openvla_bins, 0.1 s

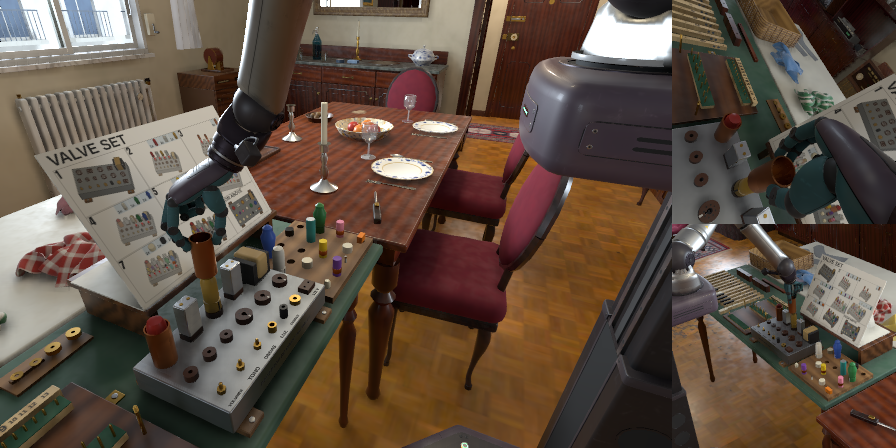R -225 26 627, -2 88 48, -96 12 -26, 32, tips 15 23 124, 24 69 125, 6 70 125, -10 42 59, -21 41 54. Base. Camera 558, 2 -87 -49

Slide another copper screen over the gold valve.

129 128 128 128 128 128 43 128 128 128 128 128 128 128 128 128 128 128 128 128 128 128 128 128 128
